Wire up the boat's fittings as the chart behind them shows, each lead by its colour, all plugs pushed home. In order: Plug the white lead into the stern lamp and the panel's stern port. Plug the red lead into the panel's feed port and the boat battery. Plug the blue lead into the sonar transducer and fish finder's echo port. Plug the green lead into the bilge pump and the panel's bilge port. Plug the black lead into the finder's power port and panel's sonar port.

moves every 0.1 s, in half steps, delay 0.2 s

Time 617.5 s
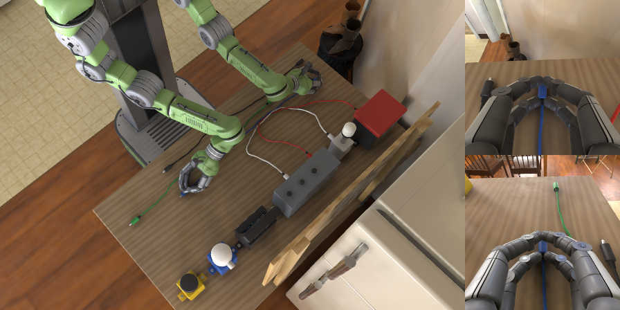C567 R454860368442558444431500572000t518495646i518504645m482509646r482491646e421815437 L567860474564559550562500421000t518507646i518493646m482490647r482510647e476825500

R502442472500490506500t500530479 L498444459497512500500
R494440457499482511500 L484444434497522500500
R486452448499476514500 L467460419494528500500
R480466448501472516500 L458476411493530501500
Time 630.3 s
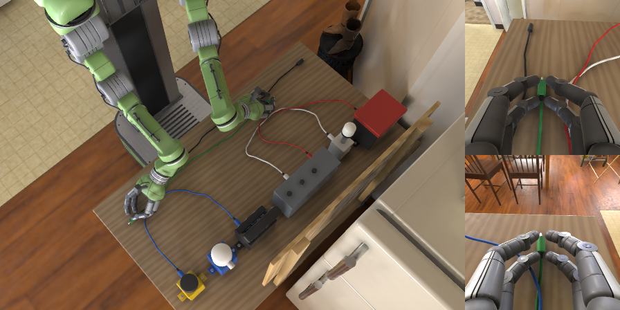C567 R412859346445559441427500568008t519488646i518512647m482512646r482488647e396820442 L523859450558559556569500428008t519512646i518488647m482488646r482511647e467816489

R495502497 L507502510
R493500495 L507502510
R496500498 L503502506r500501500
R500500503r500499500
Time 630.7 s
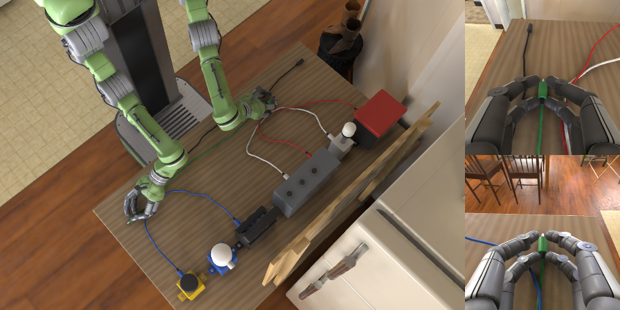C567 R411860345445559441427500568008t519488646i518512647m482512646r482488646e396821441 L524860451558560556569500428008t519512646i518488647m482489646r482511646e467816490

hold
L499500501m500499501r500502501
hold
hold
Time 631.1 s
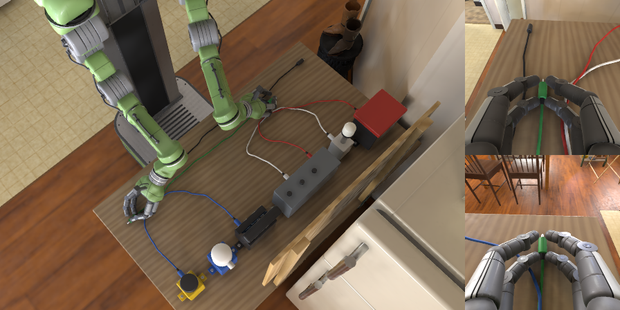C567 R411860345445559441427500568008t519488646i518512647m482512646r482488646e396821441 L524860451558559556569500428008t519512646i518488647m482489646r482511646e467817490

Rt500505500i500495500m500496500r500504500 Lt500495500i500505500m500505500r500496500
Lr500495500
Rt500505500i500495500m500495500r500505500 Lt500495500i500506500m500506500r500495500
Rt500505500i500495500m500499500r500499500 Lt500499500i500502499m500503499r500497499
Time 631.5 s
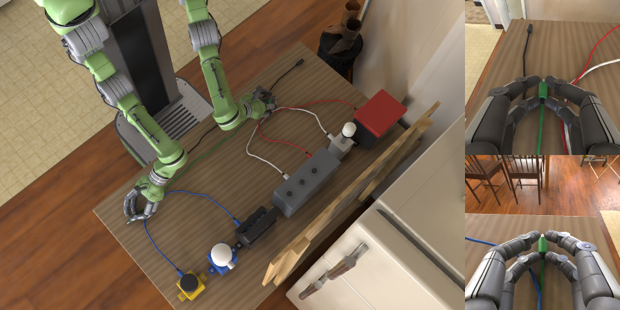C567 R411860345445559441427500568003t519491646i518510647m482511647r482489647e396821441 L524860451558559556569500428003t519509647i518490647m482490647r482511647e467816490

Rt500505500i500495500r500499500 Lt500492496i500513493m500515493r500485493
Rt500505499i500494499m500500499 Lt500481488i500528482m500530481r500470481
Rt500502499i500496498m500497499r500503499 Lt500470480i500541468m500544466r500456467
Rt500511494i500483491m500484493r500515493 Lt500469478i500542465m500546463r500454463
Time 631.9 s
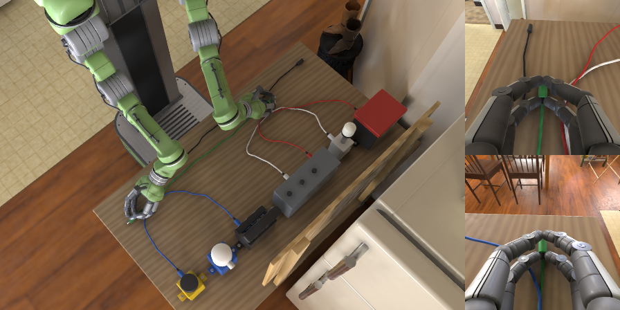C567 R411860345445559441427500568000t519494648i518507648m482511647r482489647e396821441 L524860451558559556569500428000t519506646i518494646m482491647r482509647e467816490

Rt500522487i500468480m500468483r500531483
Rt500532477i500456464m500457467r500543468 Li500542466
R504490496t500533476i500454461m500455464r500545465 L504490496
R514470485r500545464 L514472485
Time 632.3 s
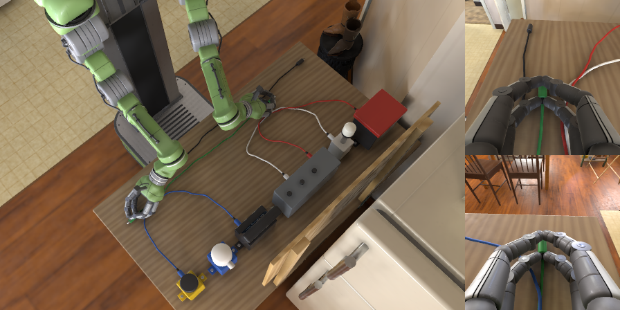C567 R411860345445559441427500568000t519496646i518506647m482508646r482491646e396821441 L524860451558559556569500428000t519504645i518495645m482492647r482509647e467816490

R527450473500494500500 L524452470500506500500
R540438467500484503500 L532440458500516500500
R546444470500476508500 L529444455500526500500
R545460478498470510500 L521460457501534499500
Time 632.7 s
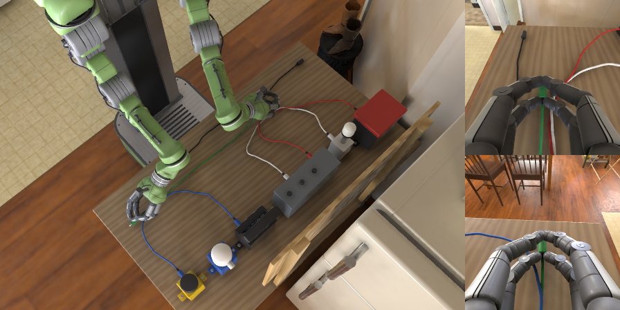C567 R415853341447559440425499566000t519497646i518506647m482508646r482491646e399819439 L528853447559559554567500426000t519504645i518495645m482492647r482509647e468814487

R543476485499466511500 L515476463501538499500
R539484489499464511500 L510484464501540499500
R537488491499464511500 L507488466501540499500
R536490492501464510500 L506492468503538500500
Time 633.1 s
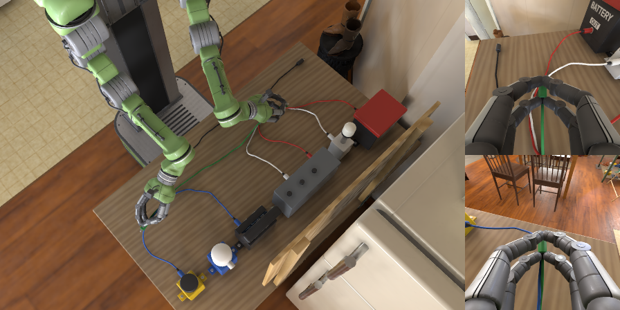C567 R425845336457555429412493548000t519497646i518506647m482508646r482491646e401817437 L533845437571559539547501412000t519504645i518495645m482492647r482509647e468814486

R537492493501464510500 L506494468503538500500
R536494495498464510500 L505494466501538499500
R534496496498464510500 L503494468500538500500
R536494498499464511500 L500494467500540500500
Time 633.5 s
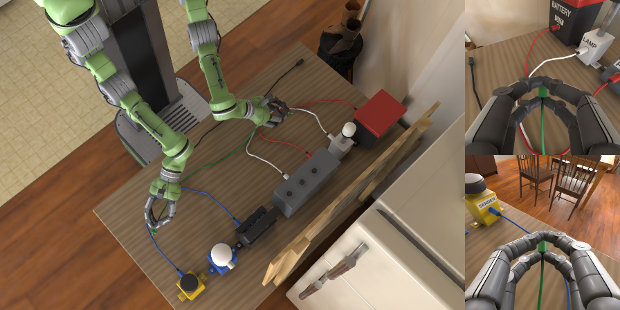C567 R434844334472553420404485523000t519497646i518506647m482508646r482491646e399818440 L535844429579558519521504402000t519504645i518495645m482492647r482509647e466817490

R536496498499464511500 L499494469501540499500
R536498498499464511500 L499496469501538499500
R536498498499466511500 L499496469503538500500
R537498499499464511500 L499498469503538500500
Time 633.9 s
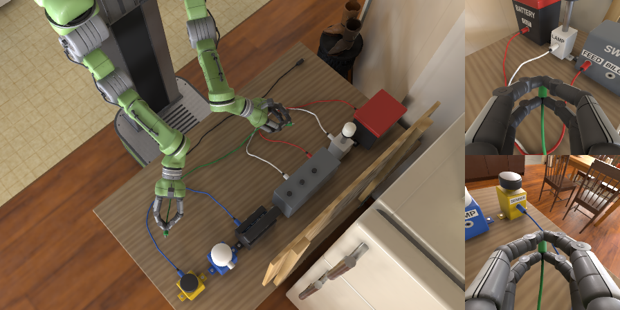C567 R443843332492551414403476495000t519497646i518506647m482508646r482491646e396819443 L535843419581558494489505401000t519504645i518495645m482492647r482509647e465820497

R535500500501464510500 L499498469500538500500
R535500500501464510500e494492503 L499498469500538500500
R537498499498466510500e497490500 L497500467501540499500
R538502501499464511500 L497500467501540499500
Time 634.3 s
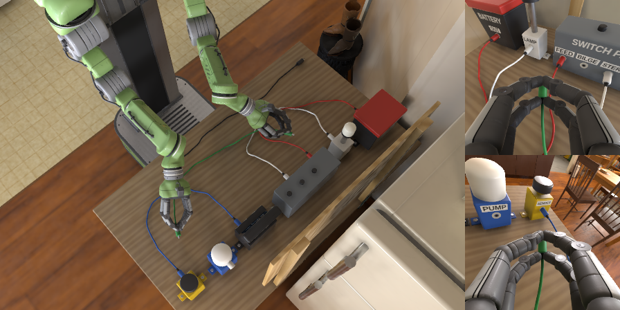C567 R451843332508551414409469473000t519497646i518506647m482508646r482491646e395818444 L535843413577558475465506406000t519504645i518495645m482492647r482509647e464821500

R538506501501464510500 L498504464501538501500
R540506499501464510500 L499506463501538501500
R539510495501468510500 L505512461501534499500
R537516491500472508500 L515524460501528499500
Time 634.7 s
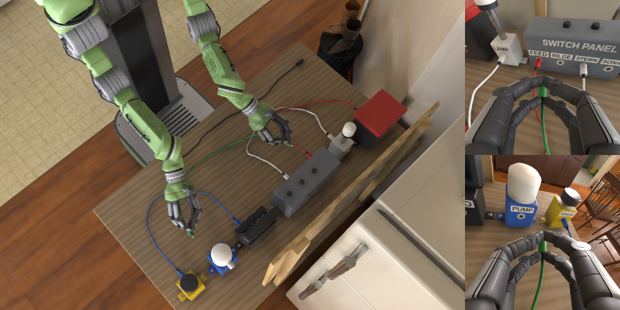C567 R460844332525552419421462451000t519497646i518506647m482508646r482491646e395817443 L535843404567559456440508420000t519504645i518495645m482492647r482509647e465821503

R532524488500480506500 L520528463500518500500
R525526486 L520528471
R515520489 L515520484
L506508495
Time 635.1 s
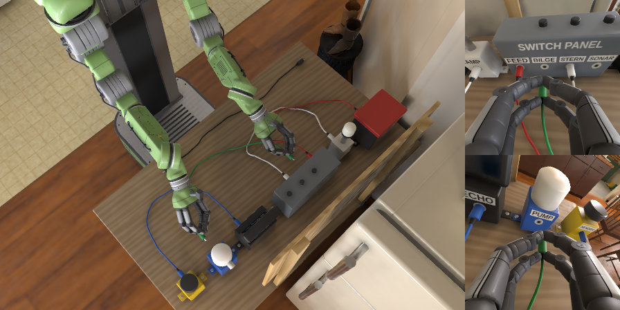C567 R468849329536554424433458439000t519497646i518506647m482508646r482491646e398816438 L538849395559559445428509432000t519504645i518495645m482492647r482509647e469822499

R499498501
hold
hold
hold
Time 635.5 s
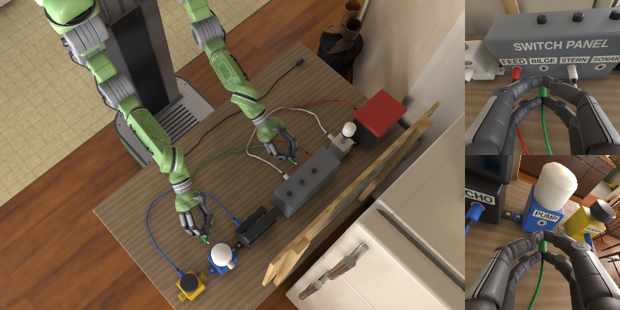C567 R469851328536554424433458438000t519497646i518506647m482508646r482491646e399817437 L539850394559559445428509431000t519504645i518495645m482492647r482509647e469822498

R506500495 L505500493
R513498488 L512500486
R516498485 L514500485
R515498487 L512500486
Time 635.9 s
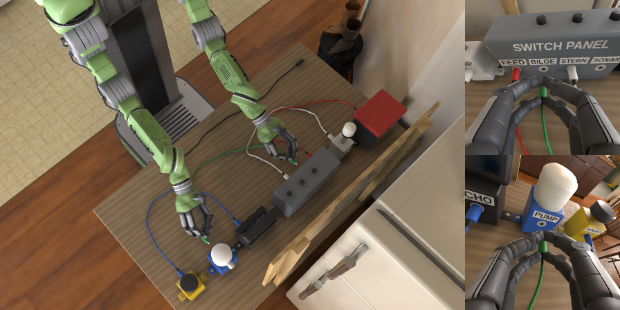C567 R470851327536554424433458438000t519497646i518506647m482508646r482491646e399817437 L540850393559559445428509431000t519504645i518495645m482492647r482509647e469822497

R510498491 L511496488
R509496492 L510496491
R507498493 L507498493
R509496492 L507498493
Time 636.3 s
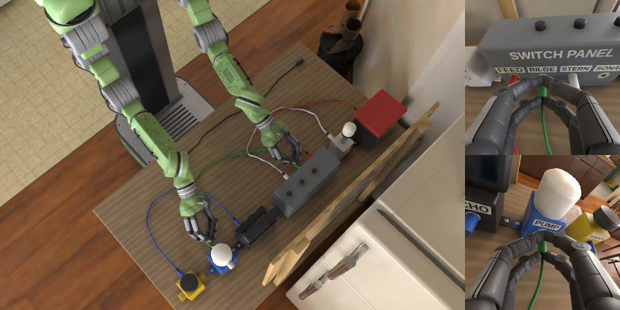C567 R473851324536554424433458438000t519497646i518506647m482508646r482491646e402816433 L543850389559559445428509431000t519504645i518495645m482492647r482509647e472821493

R507498493 L507498493
R509496492 L509496492
R510496491 L512496489500500500500
R512496486 L514496485
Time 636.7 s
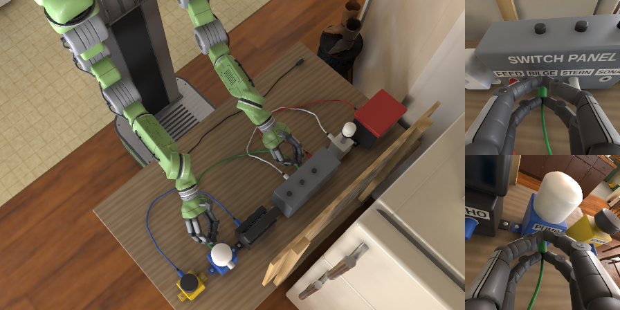C567 R474851323536554424433458438000t519497646i518506647m482508646r482491646e404816431 L544850388559559445428509431000t519504645i518495645m482492647r482509647e473820491

R514496485 L515496484
R515494484 L515496484
R515496484 L516498485
hold
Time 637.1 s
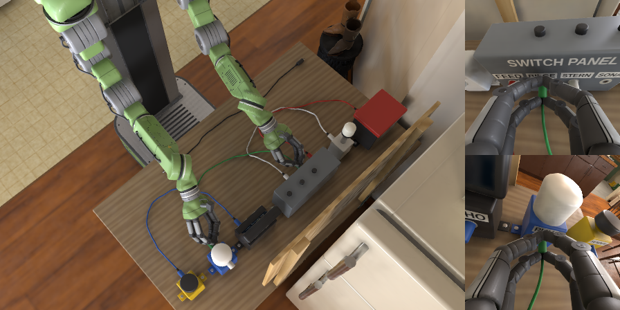C567 R475850322536555424433458438000t519497646i518506647m482508646r482490646e405815429 L545850387559560446428509431000t519504645i518495645m482492647r482509647e474819489

hold
R506498495t500531477i500455462m500456465r500544465 L507498493t499471479r500455464
R503498497t500520486i500467476m500467478r500533478 L504498496t499482488i500529480m500534477r500466477
R501498499t500496497i500496494m500495494r500506494 L503498497t500505498i500502496m500506494r500494494
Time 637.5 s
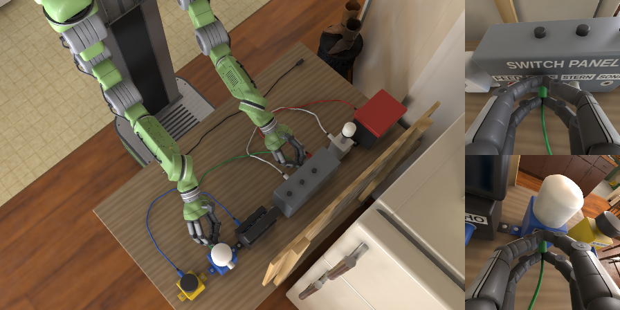C567 R475850322536555424433458438000t519497646i518506647m482508646r482491646e406815429 L545850387558560446428509432000t519504645i518495645m482492647r482509647e475819489

R503498500t500478501i500519500m500517500r500484500 L503498500t500521502i500480502m500483500r500516500
R501498501t500478502i500523501m500521501r500480501 L501498501t500521502i500476502m500479500r500520500
R495492507t500483502m500522502r500479502 L497494505t500516502m500477502r500522502
R488478516t500489501i500513501m500510501r500491501 L486480515t500510501i500488501m500490501r500510501
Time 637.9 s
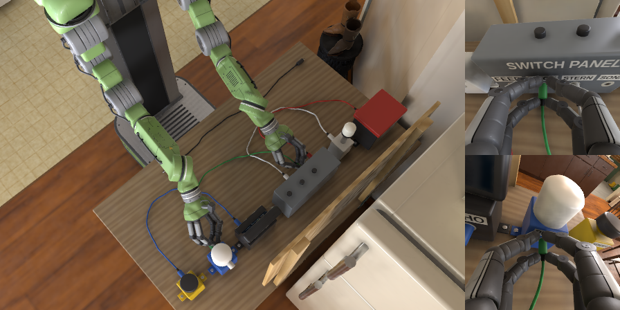C567 R476851321536554424433458438011t518485645i518512645m482515645r482485645e405815429 L546850386559560446428509431012t518516645i518487645m482485645r482515645e474820489

R480464531499504499500t500497500i500505500m500502500r500498500 L479464527500498500500t500504500i500496500m500498500r500502500
R469456547499514496500i500501500m500498500 L479456551499488501500t500501500m500502500r500498500
R462460556499526493500 L483460571497476500500t500499500
R463472555499532490500 L493472579497468500500
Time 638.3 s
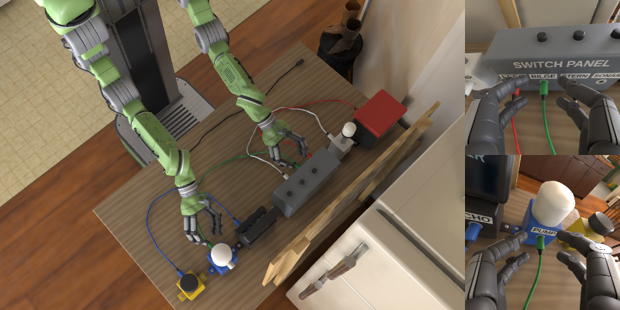C567 R473846325535553423432458440041t519471647i518529647m482530647r482471646e403815433 L543845390560559446429509430041t518529646i518472646m482470647r482529647e472820492

R466484549501536489500 L502484577499464501500
R468492542501538489500 L506494573500462500500
R470496541499538490500 L506498573500462500500
R468496542499536490500 L505498574497462500500
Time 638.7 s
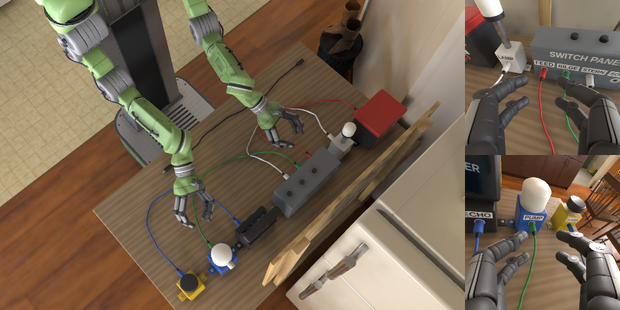C567 R464840336520551417417464458040t519472647i518528646m482528647r482471646e397816442 L542840407570559460446506416040t518528646i518472646m482472647r482528646e468820500

R468496545501536489500 L505498574497462500500
R468496545501538489500 L505498574500462500500
R469498544499538490500 L505500574500462500500
R471500542499538490500 L503504572499462501500
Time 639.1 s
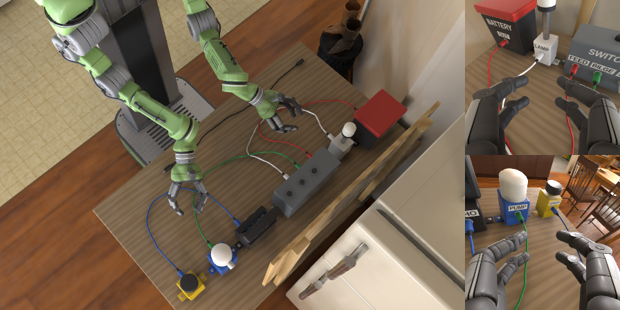C567 R457840345502551414406472481040t519472647i518528646m482528647r482471646e395817446 L543840422578558478470505405040t518528646i518472646m482472647r482528646e465821505

R471502542499538490500 L503502572499462501500
R471502545501538489500 L503502572500462500500
R469502547501536489500 L503502572499462499500
R469504547501536489500 L502504574497462500500
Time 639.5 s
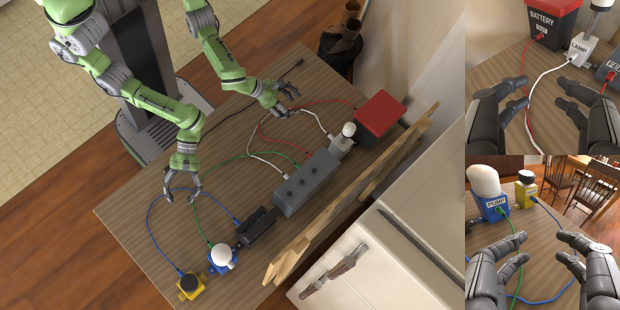C567 R450840354483551416402479507040t519472647i518528646m482528647r482471646e396817447 L544840438581559499496503400040t518528646i518472646m482472647r482528646e464821508

R472504547501538489500 L500502572499462501500
R473504548501538489500 L500504572500462500500
R472504547499538490500e511500498 L500504572500462500500
R471506548500538492500e511506498 L498506572499462501500
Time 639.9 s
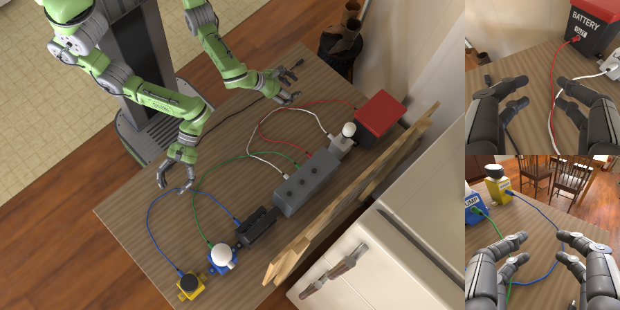C567 R444840364467553422406488532040t519472647i518528646m482528647r482471646e396816448 L544841454578559519523502403040t518528646i518472646m482472647r482528646e463820510

R472506549502538490500e511504498 L496506571499462501500
R473508548501536489500 L496508571500462500500
R475510547501536489500 L495508569500464500500
R478514544502534490500 L494512562499468501500
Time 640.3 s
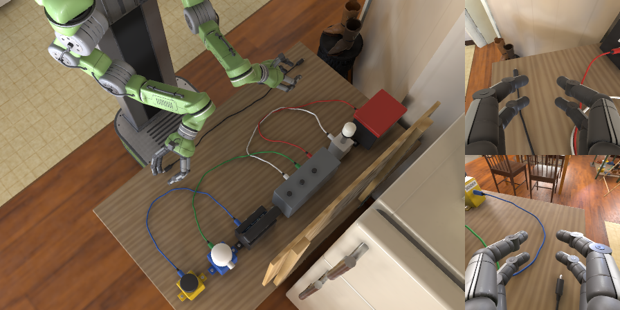C567 R438842374452557433417495555040t519472647i518528646m482528647r482471646e398816448 L543842469570560538548501412040t518528646i518472646m482472647r482528646e463819512

R482516537502528493500 L496516552499472501500
R487524525502518496500 L497522532500482500500
R492528512500510497500 L498526515500490500500
R496518504 L500518506
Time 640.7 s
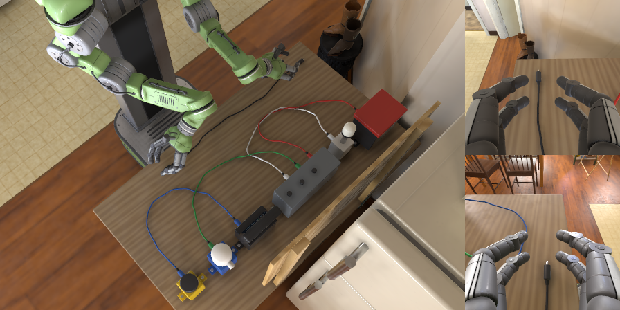C567 R433846383442560445431500572040t519472647i518528646m482528647r482471646e398813448 L542846482559561552566500425040t518528646i518472646m482472647r482528646e463819513

R497506503
hold
hold
hold
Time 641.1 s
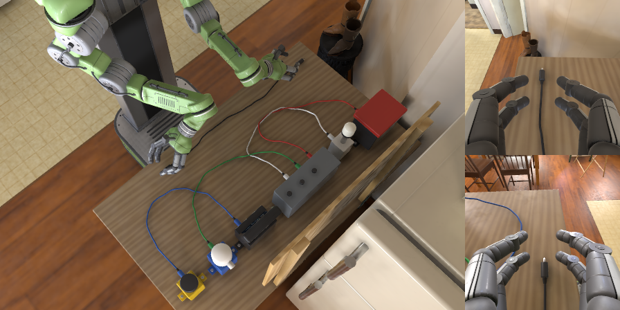C567 R432848384442561446432500574040t519472647i518528646m482528647r482471646e398814448 L542849483558561554568500426040t518528646i518472646m482472647r482528646e463819513

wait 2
R497500500
hold
R497498500
hold
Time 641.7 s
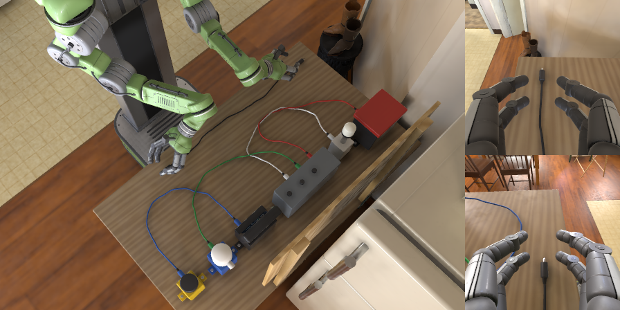C567 R432849383442561446432500574040t519472647i518528646m482528647r482471646e398814448 L542849483558561553567500426040t518528646i518472646m482472647r482528646e463819513

hold
B500504500
B500515500
L500500503 B500527500
B500531500
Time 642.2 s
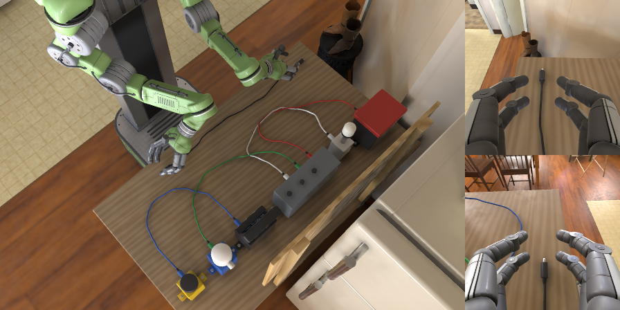C567 R433849384442561446432500574040t519472647i518528646m482528647r482471646e399814448 L543848483558561554567500426040t518528646i518472646m482472647r482528646e464819513

B500524500
hold
hold
hold
